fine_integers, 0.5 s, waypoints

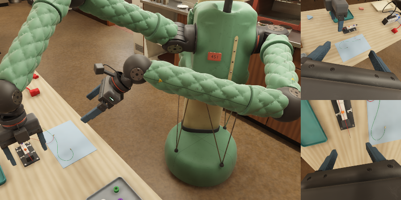R 785 -708 86, 5 5 -100, -70 71 0, 82. L 670 -537 191, 12 -78 -62, -99 -15 0, 110. Camera 1252 -299 644, -81 -5 -58, -7 100 0
78507,-70766,8617,-11661,28511,423,8235,66965,-53682,19056,18263,-15700,8803,11000

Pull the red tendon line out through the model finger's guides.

79293,-70056,12982,-11663,28515,442,11000,66956,-53694,19055,18256,-15701,8803,11000
